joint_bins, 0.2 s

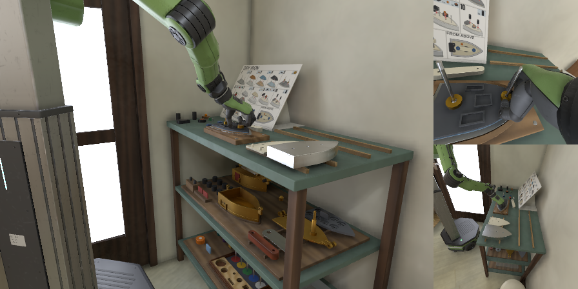R joints -32 53 101 -57 119, 325 -517 837, 30 2 -95, 19 -98 4, 10, tips 17 28 107, 18 63 107, 6 44 71, -10 40 64. Torso joints 800. Base. Camera -694 -645 1050, 94 20 -26, 21 -98 -1

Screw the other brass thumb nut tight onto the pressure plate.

166 101 120 56 155 0 128 129 128 128 127 128 128 128 127 128 128 127 128 128 128 128
